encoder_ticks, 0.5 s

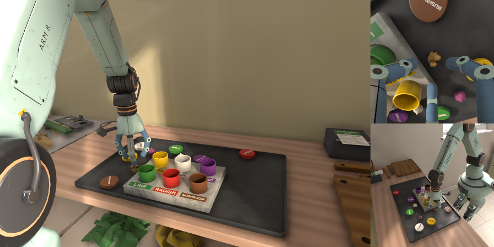R joints -17 26 110 -5 36 -11, 430 135 907, 0 -1 -100, 85 53 0, 47, tips 0 -32 147, 27 16 146, -27 16 147. Torso joints 278. Base. Camera -128 -295 1267, 86 37 -35, 38 -92 -5
1854,2345,3302,1997,2460,1920,47,0,-32,147,27,16,146,-27,16,147,278,0,0,2048

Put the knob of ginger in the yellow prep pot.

1853,2362,3303,2000,2437,1938,47,0,-32,146,27,16,146,-28,16,146,278,0,0,2048
